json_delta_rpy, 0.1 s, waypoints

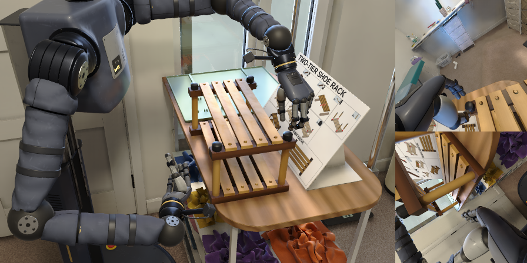R 291 -99 128, -30 77 56, 24 63 -74, 96, tips 15 -12 123, 21 106 124, 4 106 125, -13 107 122, -28 104 102. L 589 -29 240, -1 0 -100, -55 83 0, 33, tips 15 -23 124, 24 -70 125, 6 -71 125, -10 -40 66, -21 -39 60. Base. Camera 461 -967 806, -10 83 -55, 99 12 -1

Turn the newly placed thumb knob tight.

{"right": {"position": {"x": -0.5, "y": 0.2, "z": -0.3}, "thumb": {"thumb_x": 0.0, "thumb_y": 0.1, "thumb_z": 0.0}, "index": {"index_x": 0.0, "index_y": -0.1, "index_z": 0.0}, "middle": {"middle_x": 0.0, "middle_y": -0.1, "middle_z": 0.0}, "ring": {"ring_x": 0.0, "ring_y": -0.1, "ring_z": 0.0}, "little": {"little_x": 0.0, "little_y": -0.1, "little_z": 0.0}}, "left": {"position": {"x": -28.6, "y": -13.5, "z": 20.0}, "rotation": {"roll": 0.0, "pitch": -0.1, "yaw": -0.5}, "thumb": {"thumb_x": 0.3, "thumb_y": 0.0, "thumb_z": 0.0}, "index": {"index_x": 0.0, "index_y": -0.8, "index_z": 0.0}, "middle": {"middle_x": 0.0, "middle_y": 0.0, "middle_z": -0.6}, "ring": {"ring_x": -0.1, "ring_y": -0.8, "ring_z": -0.8}, "little": {"little_x": 0.3, "little_y": 0.0, "little_z": 0.0}}, "base": {"forward": -0.1, "left": -0.1, "turn_left": 0.0}}
